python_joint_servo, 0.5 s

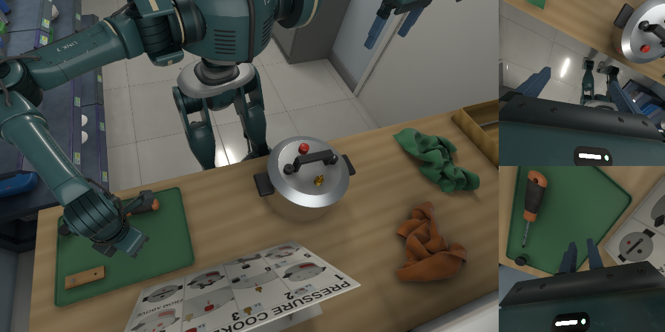R joints 102 76 -112 91 -87 80 -107, 432 -469 931, -1 0 -100, 85 52 -1, 20. L joints 151 56 -119 109 -53 102 -131, 353 267 1209, 0 0 -100, 0 -100 0, 110. Torso joints 408. Base. Camera 677 -347 1552, -41 31 -86, 51 86 7
right.servo_j([1.772, 1.322, -1.955, 1.591, -1.520, 1.391, -1.866])
right.gripper.move(0.020)
left.servo_j([2.631, 0.977, -2.078, 1.911, -0.919, 1.781, -2.285])
left.gripper.move(0.110)
torso.move(0.408)
base.move(0.000, 0.000, 0.000)

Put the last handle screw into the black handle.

right.servo_j([1.663, 1.328, -1.990, 1.169, -1.415, 1.293, -2.498])
left.servo_j([2.631, 0.976, -2.079, 1.911, -0.920, 1.781, -2.286])
